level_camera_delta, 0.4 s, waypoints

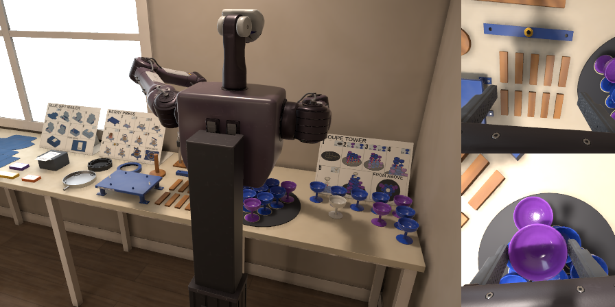R 74 716 1455, -10 98 18, 86 0 51, 80. L -168 612 1560, 0 100 0, 94 0 -33, 110. Base. Camera 877, 0 41 91, 100 1 0

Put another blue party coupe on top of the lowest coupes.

R501487501 L500500500500500500500 B500500500
